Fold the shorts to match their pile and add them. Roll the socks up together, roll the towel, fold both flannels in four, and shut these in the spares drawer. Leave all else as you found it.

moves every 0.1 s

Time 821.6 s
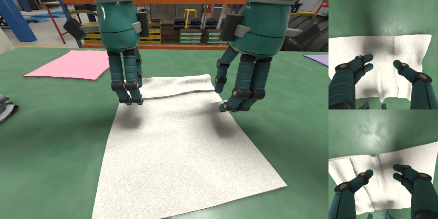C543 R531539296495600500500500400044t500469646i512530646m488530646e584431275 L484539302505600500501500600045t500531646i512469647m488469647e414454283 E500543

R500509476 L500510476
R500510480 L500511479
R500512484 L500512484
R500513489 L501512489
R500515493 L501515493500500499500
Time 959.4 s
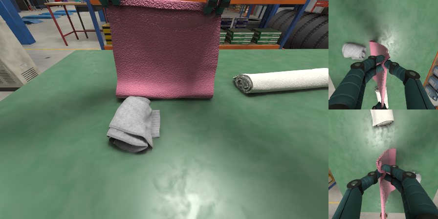C543 R525505328497600505499505400000t500490646i512505647m488506647e577425275 L473502328503600505501495600000t500511646i512495647m488495646e414435278 E500543

R500511515 L500511515502500500500
R501513514502500499500 L499512515
R500513514 L499513515502500500500
R500513514502500500500 L500513514502500500500
R500513514 L500513513502500500500
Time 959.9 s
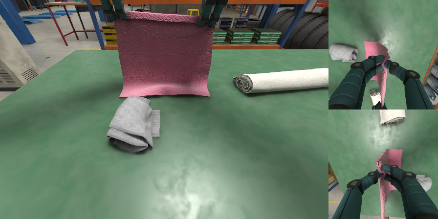C543 R525512336497600508499508400000t500490646i512505647m488506647e573430278 L473509336503600508501492600000t500511646i512495647m488495646e418439280 E500543

R501513513502500500500 L500513513
R500513513 L500513513502500500500
R500513513502500500500 L499513512
R500513512 L499513512502500500500
R501512511502500500500 L500512512
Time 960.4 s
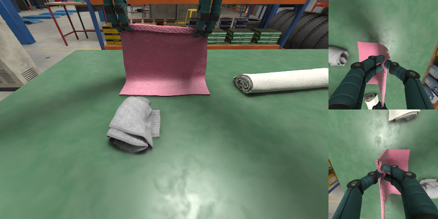C543 R525519343497599511499511401000t500490646i512505647m488506647e570437281 L473516343503599511501489599000t500511646i512495647m488495646e421445283 E500543

R500512510502500500500 L500512511502500500500
R500512510 L500512510
R500513510501500500500 L500512509
R500512509502500500500 L500512509501499500500
R500511508502500500500 L500512509502499500500
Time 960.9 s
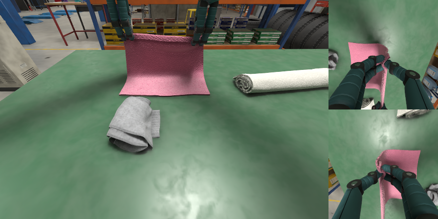C543 R525526349497599513499513401000t500490646i512505647m488506647e567443283 L473522349503599513500487599000t500511646i512495647m488495646e425450284 E500543

R501510508 L500511508502500500500
R500511507501500500500 L499510507
R500510506 L499509506501500500500
R500505504501500500500 L500505503
L500501501
